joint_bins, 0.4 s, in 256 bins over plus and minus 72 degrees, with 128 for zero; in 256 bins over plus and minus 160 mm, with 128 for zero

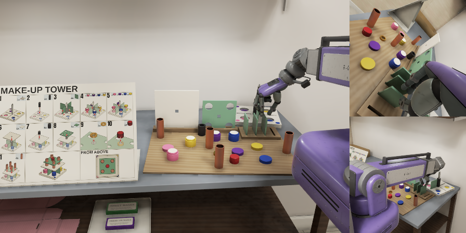R joints 8 80 71 38 -75 -98, 619 36 101, 12 -2 -99, 18 98 0, 13, tips 15 34 122, 24 62 123, 6 62 123, -8 31 78, -18 32 70. Torso joints 695. Base. Camera -376 524 538, 91 -13 -39, -14 -99 -1

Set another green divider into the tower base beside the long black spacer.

128 125 130 128 130 126 15 128 131 128 128 125 127 128 124 128 128 128 128 128 128 128 128 128 128 128
